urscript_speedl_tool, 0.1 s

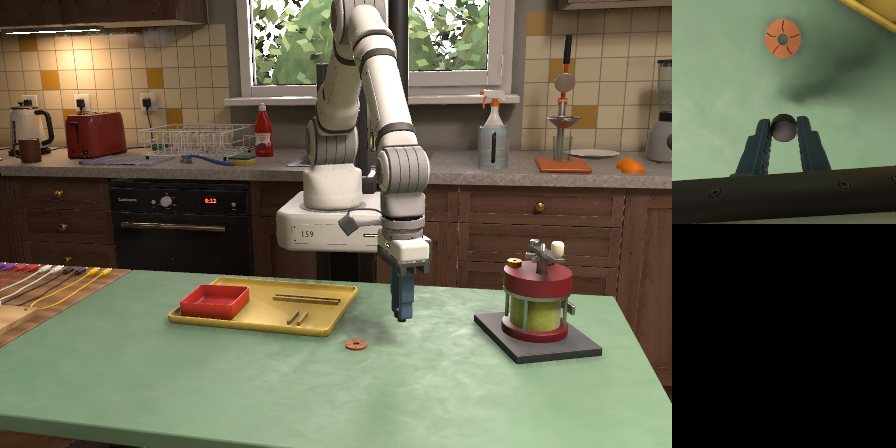R 98 379 958, 0 100 0, -26 0 97, 24. Base. Camera 438, -1 24 97, 100 2 0

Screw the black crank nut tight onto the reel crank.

speedl(in_tool([-0.101, -0.054, -0.214, 0.01, 0.00, -1.39]), a=5)
rq_move(254)
set_base([0.000, 0.000, 0.00])
